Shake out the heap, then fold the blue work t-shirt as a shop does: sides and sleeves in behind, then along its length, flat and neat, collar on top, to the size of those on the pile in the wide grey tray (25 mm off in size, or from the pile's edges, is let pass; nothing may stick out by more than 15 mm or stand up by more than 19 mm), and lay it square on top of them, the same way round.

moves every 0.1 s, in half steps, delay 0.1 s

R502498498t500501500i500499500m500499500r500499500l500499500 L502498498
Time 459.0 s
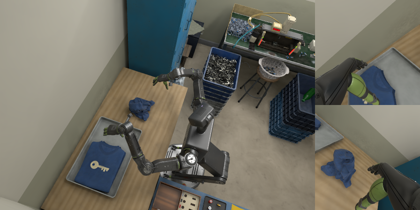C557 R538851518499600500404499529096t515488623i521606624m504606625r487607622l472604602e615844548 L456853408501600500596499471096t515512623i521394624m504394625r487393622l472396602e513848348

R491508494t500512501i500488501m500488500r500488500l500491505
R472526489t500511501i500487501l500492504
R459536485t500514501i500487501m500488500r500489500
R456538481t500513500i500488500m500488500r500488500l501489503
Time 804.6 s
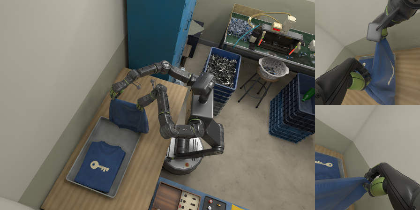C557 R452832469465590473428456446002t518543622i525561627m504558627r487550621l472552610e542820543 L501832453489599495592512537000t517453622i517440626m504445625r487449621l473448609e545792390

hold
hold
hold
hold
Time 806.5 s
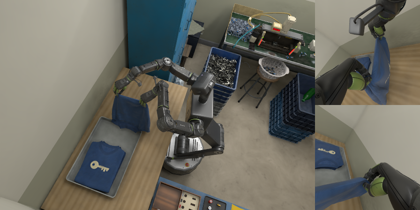C557 R458841486477596486418473450002t517543623i525561626m504558627r487550621l472552610e546820554 L507842470492600497594509534000t517454622i517440626m504445625r487449621l473448609e540792405

R518534542506508489500 L518534544501504496500
R516532542506508489500l500499500 L518534542
R516532542506510489500t503528485i495478491 L516532542502502498500
R515532540506510489500t503529485r500499500 L516534542502504498500
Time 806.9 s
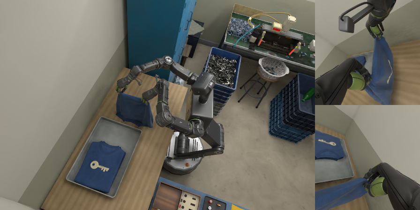C557 R461849496484598492413482454002t517542623i524560626m503557627r487550621l472552610e548822559 L510849480494600498595507532000t517454622i517440626m504445625r487449621l473448609e537795414

R515532536504508491500e509504519 L517534536504502497500
R514532532503506493500e510506521 L514532530506502497500
R514532530503506493500i502477491e509508519 L514532530505502495500
R513532528503506493500 L512532530503502495500
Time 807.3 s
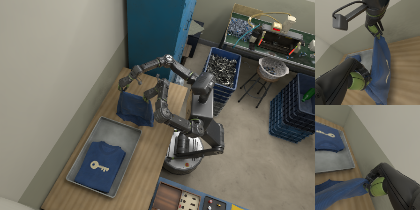C557 R464857505490599495410489459002t515542623i518560626m503556627r487549621l472551610e550823564 L513857488496600500595503530000t517454622i517440626m504445625r487449621l473448609e535798421

R512532530503506495500 L511532528504502497500
R511528528503506495500l500499500 L511528526506502497500
R509518517t502531484i492481492m502487493 L509518517
hold
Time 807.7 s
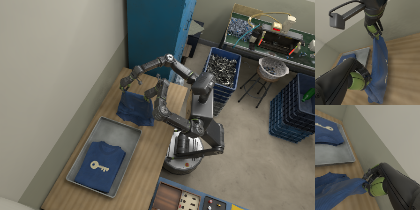C557 R466864511494600498407493463002t517541624i528557626m503557627r487549621l472551610e552825568 L515864495499600503596500529000t517454622i517440626m504445625r487449621l473448609e534802425

hold
Ri497478491
hold
hold
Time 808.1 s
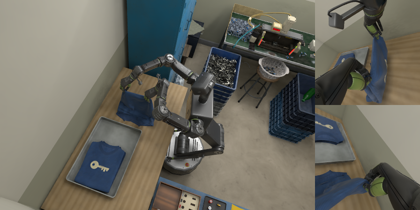C557 R466864511494600498408493463001t515541623i517559626m504556626r487549621l472550610e552825568 L515864495499600503596500529000t517454622i517440626m504445625r487449621l473448609e534802425

L502498498
R499496496 L501498496
hold
R501498496
